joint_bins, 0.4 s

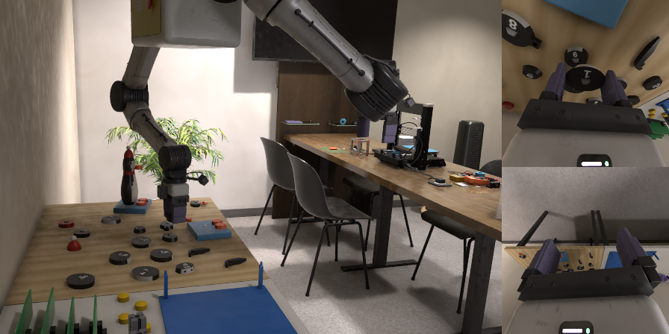R joints 46 20 -56 87 48 -100 51, 536 -103 1135, 0 0 -100, 0 -100 0, 94. L joints -14 37 -72 107 -4 -68 -100, 31 150 879, 0 0 -100, 5 -100 0, 58. Torso joints 653. Base. Camera -377 -1110 1323, 45 87 -22, 89 -45 4

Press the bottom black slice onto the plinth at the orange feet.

128 128 128 128 128 128 128 255 165 134 129 118 169 134 88 131 128 128 128 128
